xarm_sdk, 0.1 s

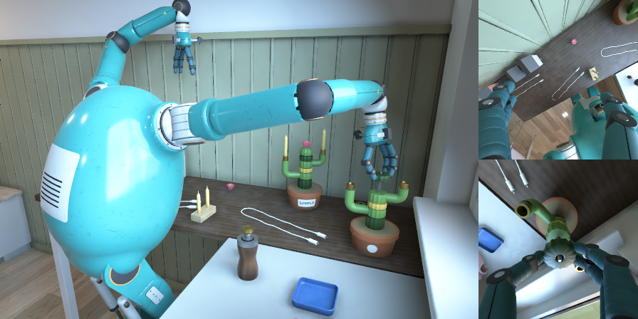R 455 -608 982, -5 -22 -97, 95 -32 2, 41, tips 0 -28 145, 12 29 146, -12 30 146. L 400 186 1256, 0 0 -100, -28 -96 0, 126, tips 0 75 145, 12 -74 147, -12 -74 147. Base. Camera -512 -925 1319, 71 64 -30, 67 -75 -1
right.set_servo_cartesian([455.3, -607.9, 981.5, 178.6, 12.8, 71.1])
right.set_gripper_position(275)
right.move_thumb(0.0, -28.2, 144.5)
right.move_index(11.5, 29.3, 146.2)
right.move_middle(-11.5, 29.9, 146.5)
left.set_servo_cartesian([400.0, 186.2, 1256.2, -179.8, -0.2, -16.4])
left.set_gripper_position(850)
left.move_thumb(0.0, 75.1, 145.4)
left.move_index(11.5, -74.1, 146.5)
left.move_middle(-11.5, -74.1, 146.5)
base.move(0.0, 0.0, 0.0)

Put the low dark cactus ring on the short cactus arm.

right.set_servo_cartesian([455.3, -607.9, 969.5, 178.6, 12.8, 71.1])
right.set_gripper_position(174)
right.move_thumb(0.0, -1.8, 134.8)
right.move_index(11.5, 7.6, 140.2)
right.move_middle(-11.5, 5.9, 139.5)
